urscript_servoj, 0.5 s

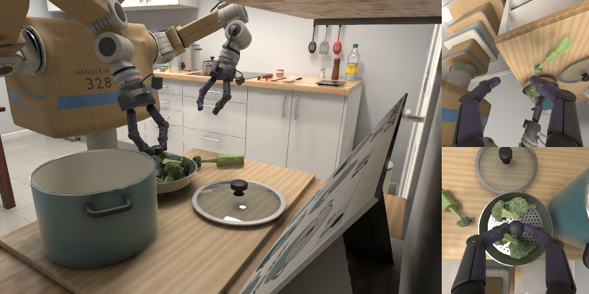R joints 130 13 -113 130 -69 -6 -66, 392 -147 109, 47 0 -88, 0 -100 0, 21, tips 0 -17 146, 0 20 146. L joints 126 35 -114 110 -47 38 -19, 353 118 149, -14 -47 -87, 96 -29 0, 52, tips 0 35 146, 0 -34 147. Torso joints 455. Base. Camera 870 -644 341, -50 80 -32, 85 53 2
servoj([2.2607, 0.2290, -1.9650, 2.2683, -1.1967, -0.1004, -1.1515]) # right
rq_move(212) # right
set_thumb([0.000, -0.017, 0.146]) # right
set_index([0.000, 0.020, 0.146]) # right
servoj([2.1913, 0.6071, -1.9861, 1.9162, -0.8164, 0.6554, -0.3290]) # left
rq_move(149) # left
set_thumb([0.000, 0.035, 0.146]) # left
set_index([0.000, -0.034, 0.147]) # left
set_torso([0.455])
set_base([0.000, 0.000, 0.0000])

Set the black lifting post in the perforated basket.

servoj([2.2606, 0.2282, -1.9643, 2.2677, -1.1963, -0.0999, -1.1514]) # right
rq_move(179) # right
set_thumb([0.000, -0.028, 0.146]) # right
set_index([0.000, 0.029, 0.146]) # right
set_index([0.000, -0.035, 0.147]) # left
set_base([0.000, 0.000, 0.0002])
